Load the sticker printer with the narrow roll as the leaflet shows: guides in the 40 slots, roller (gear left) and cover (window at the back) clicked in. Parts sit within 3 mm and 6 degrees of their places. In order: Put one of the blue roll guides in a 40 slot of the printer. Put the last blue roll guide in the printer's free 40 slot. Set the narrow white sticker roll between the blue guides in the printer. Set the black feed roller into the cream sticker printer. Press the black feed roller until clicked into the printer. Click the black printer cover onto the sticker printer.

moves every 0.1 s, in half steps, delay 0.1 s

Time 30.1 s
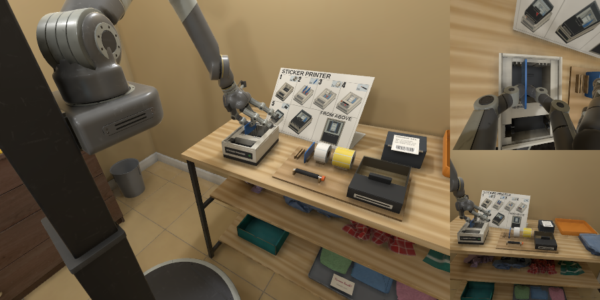C532 R514617489534592517579481442000t500489675i530626656m500509678r470626656e447463461

R499512497
R499512497
R497512497
R497512497
R499512497
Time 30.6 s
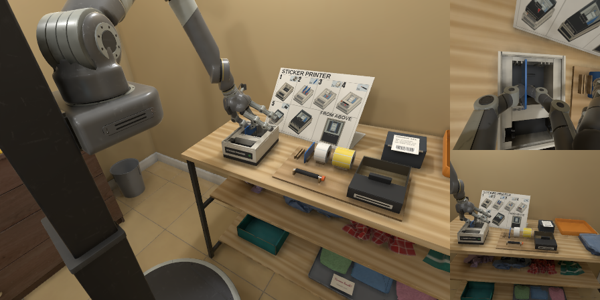C532 R514620489534592517579481442000t500489675i530626656m500509678r470626656e447466463

R498514499
R498514499
R497510497
hold
hold
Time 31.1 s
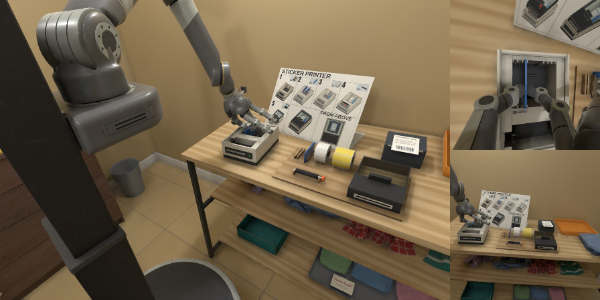C532 R514623489534592517579481442000t500489675i530626656m500509678r470626656e447469464

hold
R498498499t500516492m500474486
R498496499t500499500m500499500
R499492497t500498500m500501500
R499484497t500498500m500502500
R502464494t500497499m500503499
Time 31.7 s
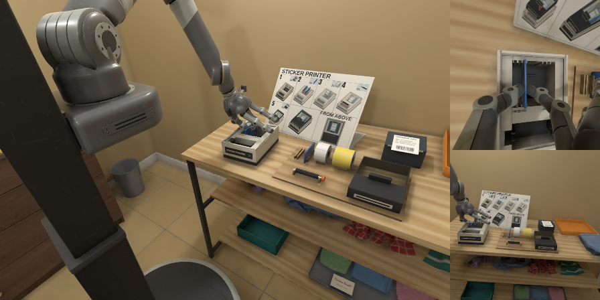C532 R514621489535592517579481442002t500487676i530626656m500511678r470626656e447468464

R509450486t500495500m500505500
R532452465499500497500t500494500i500499501m500505500r500499501
R555466445499500496500t500496501
R566482432499500496500
R572490430499500496500
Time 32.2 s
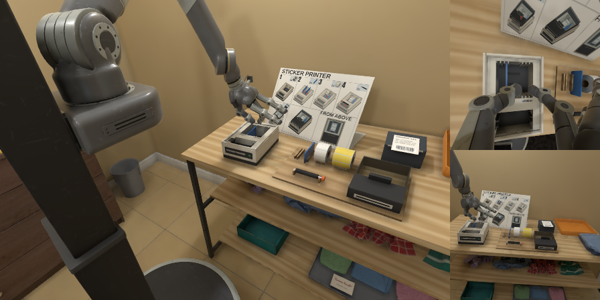C532 R521610483536592517579480442012t500481675i530625656m500516678r470626656e451458457

R572496428498502495500
R572500428498502495500
R572502430499500496500
R570504429499500496500e564522480
R570506427500500494500e565524478
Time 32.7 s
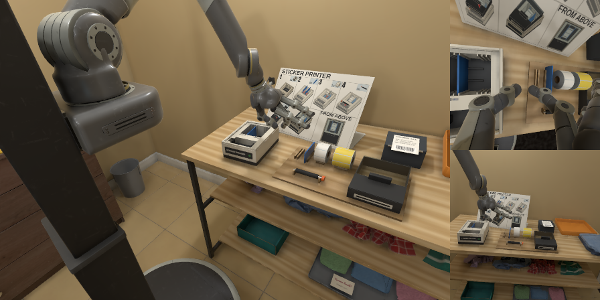C532 R543609462540590516577475442013t500481676i530625657m500517678r470625657e463460452

R572510430500500494500e567530479
R566518434500502494500
R556526443500502494500
R534532465
R512532483
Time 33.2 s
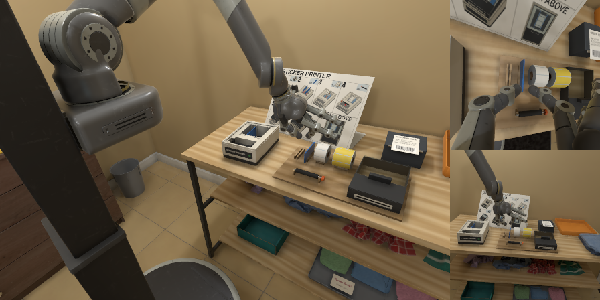C532 R561614445545588515576472441013t500481676i530625657m500517678r470625657e477468449

R499520496
hold
hold
R498502499
hold
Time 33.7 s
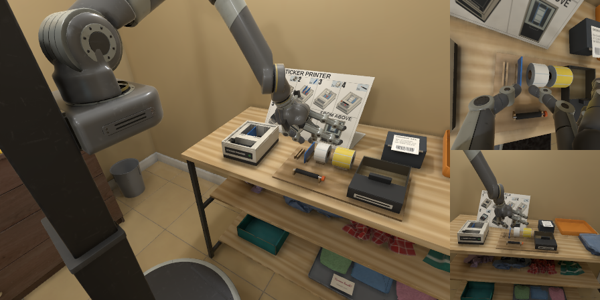C532 R562617444545588515576471441013t500481676i530625657m500517678r470625657e479473451

hold
R496520499498500499500
R496540499498502499500
R497548501
R498544499499500497500
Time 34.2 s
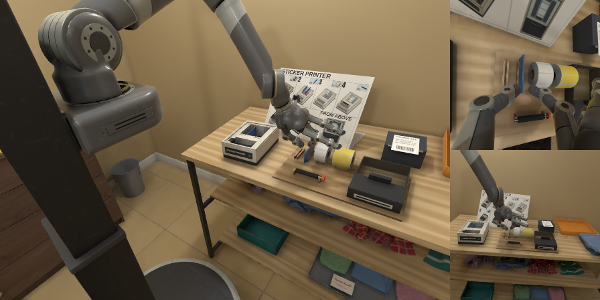C532 R562623444545588514575471441013t500481676i530625657m500517678r470625657e479477453

R497538497e509544512
R496532499e514534503
R497520497e511522500
Re507512498
hold
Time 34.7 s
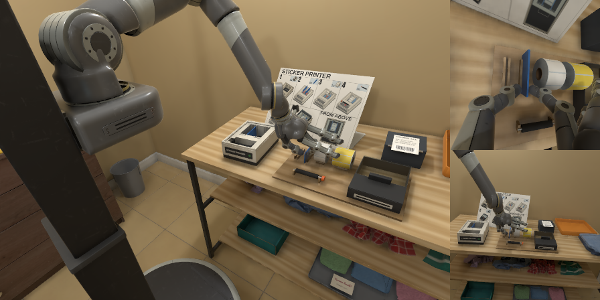C532 R562631444546588514575470441013t500481676i530625657m500517678r470625657e479487457

R498500499
hold
hold
Rt500505500m500495500
hold
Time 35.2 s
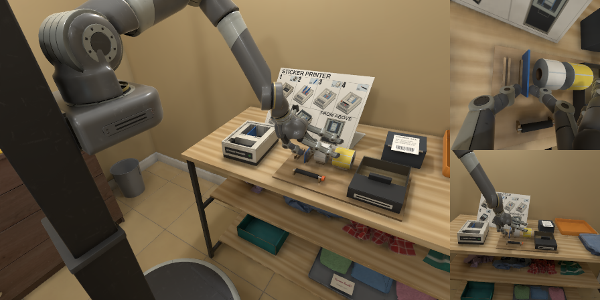C532 R562631444546588514575470441013t500481676i530625657m500517678r470625657e479487457

Rt500505500m500495500
Rt500505500m500494500
Rt500505500m500499500
Rt500505500
R496490499t500505497i500499501m500489495r500499501
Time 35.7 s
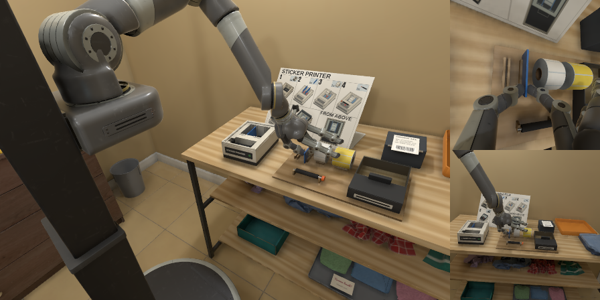C532 R562630444546588514575470441002t500487676i530625657m500513679r470625657e479487457

R497470497t500516491i500495504m500469484r500496504
R496444499t500526484i500493506m500455471r500492507
R493420502t500530482i500492506m500453467r500491507
R481410512i500492506m500454468r500492507
R462414525501500503500i500492506r500492506
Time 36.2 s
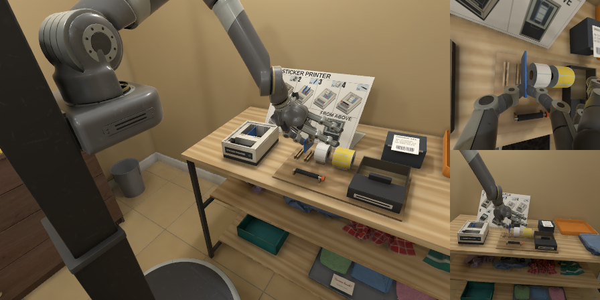C532 R561616445547587514575469441000t500489675i530617663m500509678r470617664e476475454

R444430539505498504500i500492505m500455468r500492505e472418465
R431450552507496505500i500492505r500492505
R422470559506494506500i500492505r500493505
R414488563506494506500i500492505r500492505
R414500563505496504500i500492504r500494503
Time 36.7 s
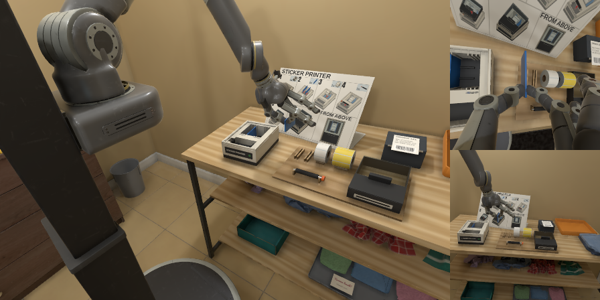C532 R544601459543588519578475442000t500489675i530606670m500509677r470607671e464455448

R415506561505496504500i500492504r500499500e457500521
R417514560505496504500i500493504r500499500e466506518
R424524554507496505500r500496502e473518522
R444532539507496505500e486530527
R469538521e501538528
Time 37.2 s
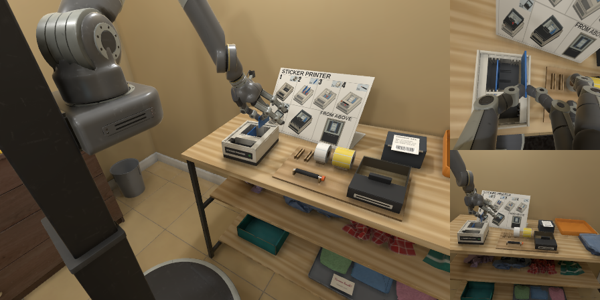C532 R523604475539589526580481444000t500489675i530596676m500509677r470600674e448454454

R489530507e510534520
R496516499e514520509
R497504497e516508502
R497500497e515504501
Re515506501
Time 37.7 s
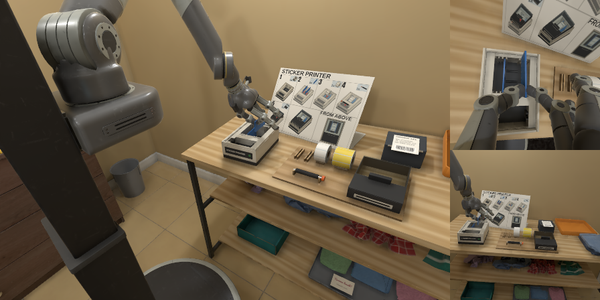C532 R520609477538589527581482444000t500489675i530595676m500509677r470598675e446460459

hold
hold
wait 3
R496504499
R496508499503502499500
R496512499503502497500
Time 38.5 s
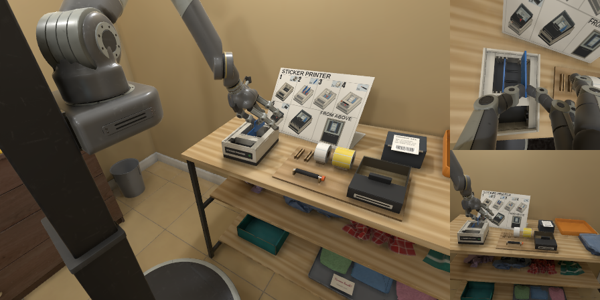C532 R520609477538588527581482444000t500489675i530595676m500509677r470598675e446460459

R496512499504502495500
R499512497504502495500
R498512499503502497500
R496512499503502497500
R498512499
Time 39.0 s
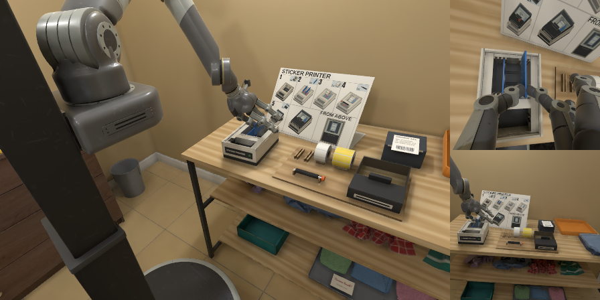C532 R520613478541586529579482441000t500489675i530595676m500509677r470598675e442465464

R499512497
R499510497
R499510497
R497512497
R497514497
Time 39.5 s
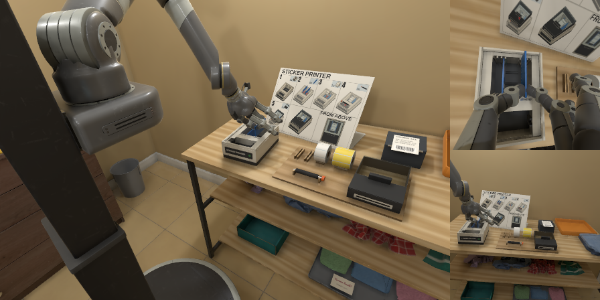C532 R520615478542586529579481441000t500489675i530595676m500509677r470598675e441469466

R499512497
R498510499
R497512497
R497512497
R499512497
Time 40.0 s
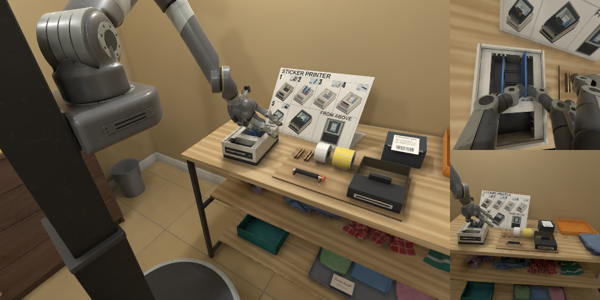C532 R520619477542586529579481441000t500489675i530595676m500509677r470598675e441472468

R498512499
R498512499
R498512499
R499512497
R497510497
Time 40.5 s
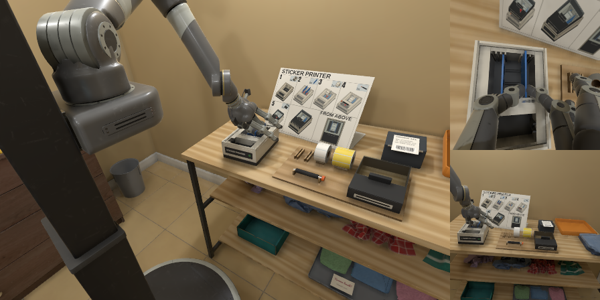C532 R520622478542586529579481441000t500489675i530595676m500509677r470598675e441476469

R497510497
R498512499
R499512497
R497510497
hold
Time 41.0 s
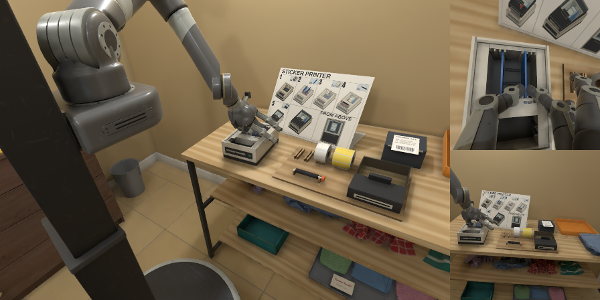C532 R520624477542586529579481441000t500489675i530595676m500509677r470598675e441479470

hold
hold
R499498497t500516492m500475487r500499500
R499496497t500501500m500499500r500501500
R499490497t500498500m500501500r500501500
R499482497t500497500m500502500
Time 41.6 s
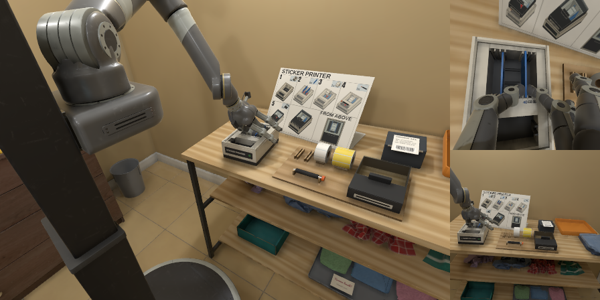C532 R520624477542586529579481441000t500488675i530595676m500511678r470598675e441479470

R501460496t500497499m500502499r500499500
R507442492t500492500i500508496m500508500r500507496e525440466
R531436479497500501500t500482500i500517491m500517499r500514492
R558444461496502505500t500478501i500523486m500521500r500516490
R579460451495502507500i500519487r500513491
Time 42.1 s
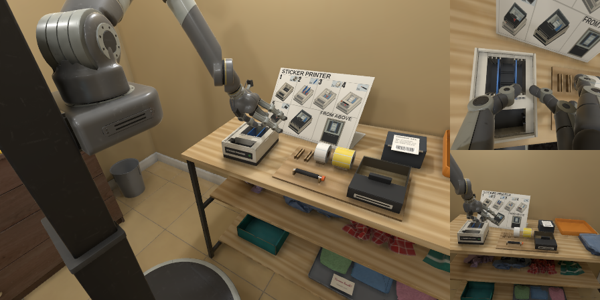C532 R525610474542586528579481441022t500477675i530606671m500522678r470608670e444466463

R587476446494502504500
R588490444494502504500i500508493r500507495e612486436
R585498445496502505500r500507494
R585500445496502505500r500505496
R583500445496502505500r500507494
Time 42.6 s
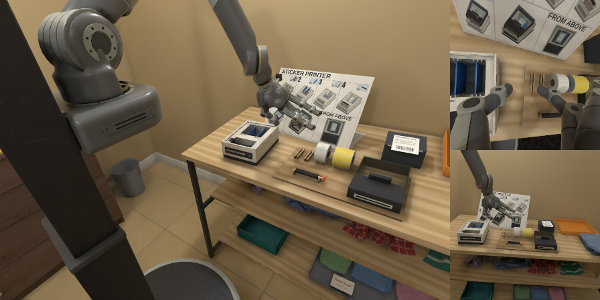C532 R549606460538590523578482440048t500463676i530623658m500535678r470617664e469457447

R578502447497502503500i500501499r500507494e585514433
R576506446497502503500e573524445
R573510449496502505500e558536469
R575512450496502505500e543550498
R552520461497502503500e529556519
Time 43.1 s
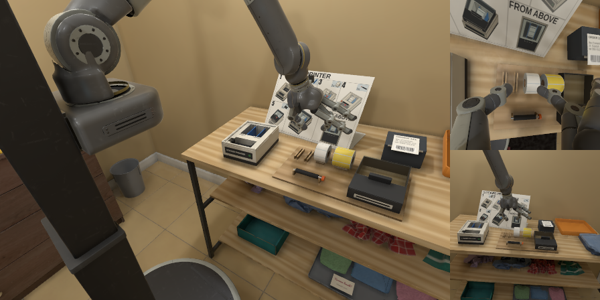C532 R572607446535592519578482440049t500463676i530625657m500535678r470624657e489460430

R524528479497500501500e520550522
R507522492498500499500
hold
R497502497
hold
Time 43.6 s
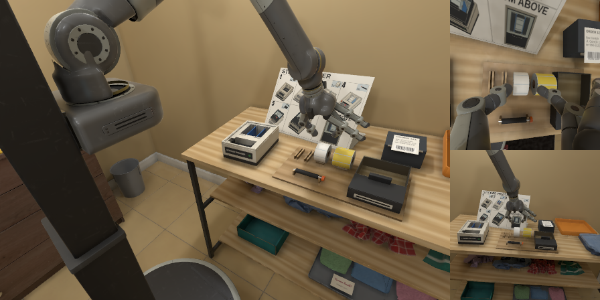C532 R578611442534593517578483440049t500463676i530625657m500535678r470625657e494467431

hold
R494524498
R492544497
R492550497
R494544498502500501500
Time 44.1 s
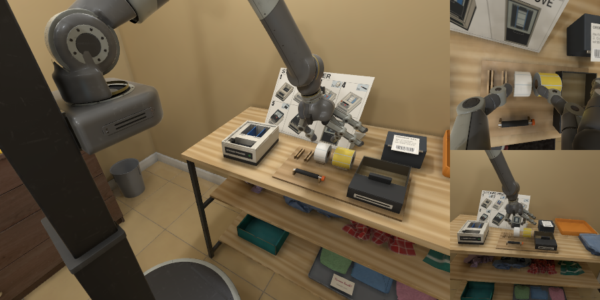C532 R578617442534593516578482440049t500463676i530625657m500535678r470625657e496469430

R493540495
R495534496
R495522496500500500500
hold
hold
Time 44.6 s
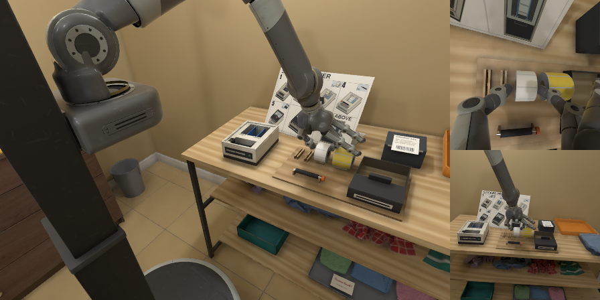C532 R577625442533593517578483440048t500463676i530625657m500534678r470625657e500476430

hold
Rt500505500m500496500
hold
Rt500505500m500496500
Rt500505500m500496500
Rt500505500m500501500
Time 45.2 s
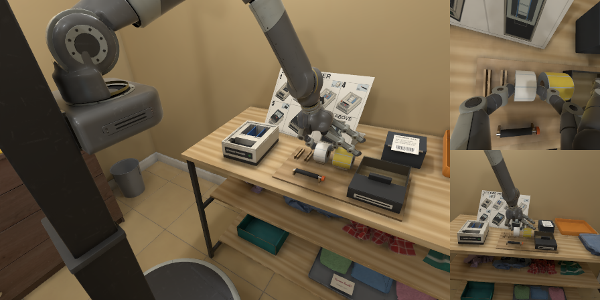C532 R577625442533593517578483440041t500467676i530625657m500531678r470625657e500476430

Rt500506499i500499501m500491498r500499501
Rt500517494i500494505m500471490r500495504
Rt500528488i500493506m500454478r500493506
R495492496t500532486i500492506m500451475r500493506
R495472496t500533485i500492506m500451475r500492506
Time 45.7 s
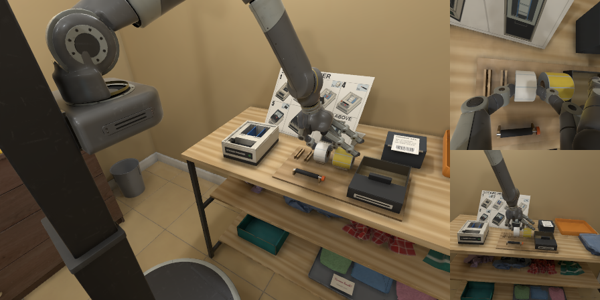C532 R577625442533593517578483440036t500470675i530619661m500529677r470620661e500476430

R494446498i500492506r500492506
R491424501i500492505r500492506
R479418512t500532486i500492505r500492505
R460424524i500492505r500492505
R442438539499498502500i500492505
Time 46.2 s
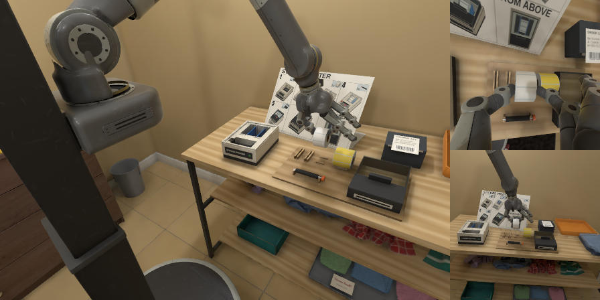C532 R574607445533593517578483439035t500471675i530608669m500529677r470608670e492464431

R430458549i500492505r500493504
R423478556501498503500i500492504r500494503
R420492559501496503500
R418498558i500496502r500496502e444502550
R417500560499498502500i500497501r500496502e441508553
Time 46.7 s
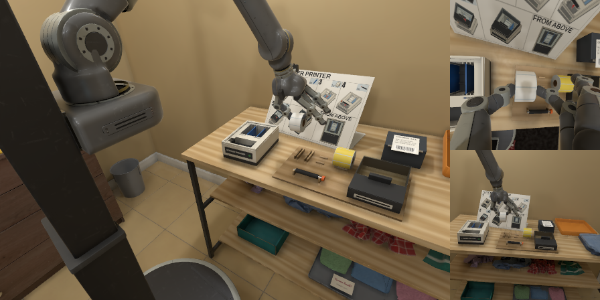C532 R557598458532593518579484441035t500471675i530597675m500529677r470600674e477452436

R415502559499498502500e445508548
R418504558501498503500
R419506556501498503500
R421510557499496502500
R421516555499496502500
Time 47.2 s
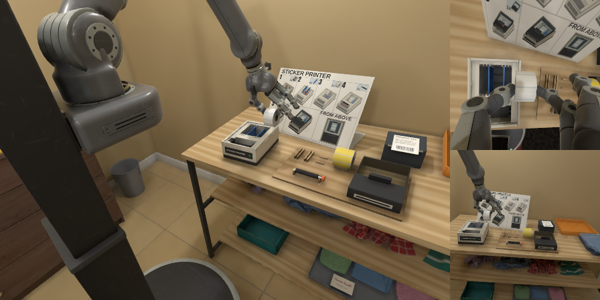C532 R533598477529594518581486443035t500471675i530594676m500529677r470596676e462450445

R430524549501496503500
R447530534501498503500
R472534513
R489530500
R498516495
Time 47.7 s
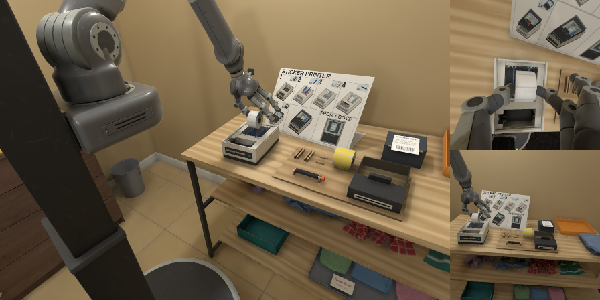C532 R520605487528594518582487444035t500471675i530594676m500529677r470596676e454453451

hold
R496502494
hold
hold
hold
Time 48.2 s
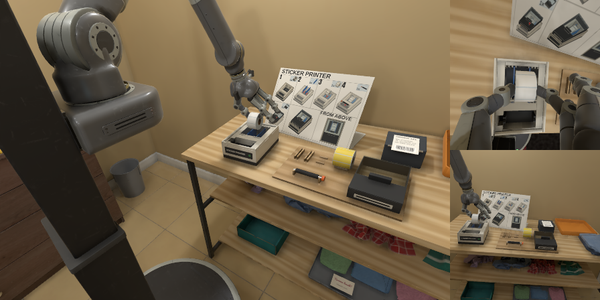C532 R520606487527594518582487444035t500471675i530594676m500529677r470596676e456453451

hold
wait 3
R496506494
R496512494
R496514494e494528523
R496516494e493528525
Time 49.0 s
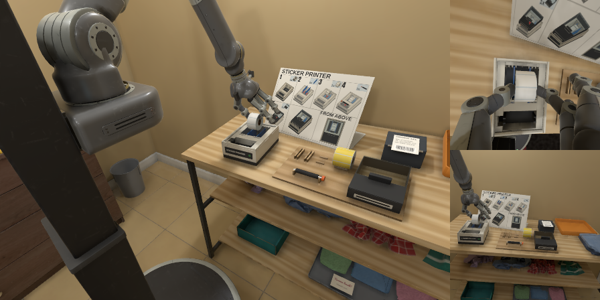C532 R520607487527594518582487444035t500471675i530594676m500529677r470596676e457454451

R493516495e502524518
R494516494499498497500e511522512
R496514492
R496514492
R494516492502500501500e496526522
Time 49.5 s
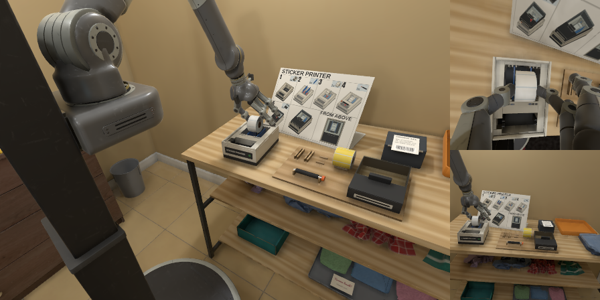C532 R520610487528594518582486445035t500471675i530594676m500529677r470596676e458456452

R494516492e491530526
R492516493e497526520
R494514494
R496514492
R496516492
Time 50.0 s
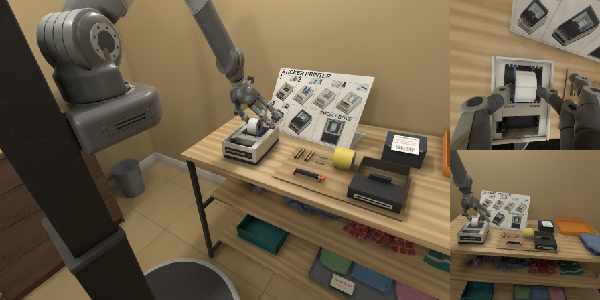C532 R520613488527594518583487445035t500471675i530594676m500529677r470596676e456459456

R494516492
R494514494
R494514492
R496516492
R496514494
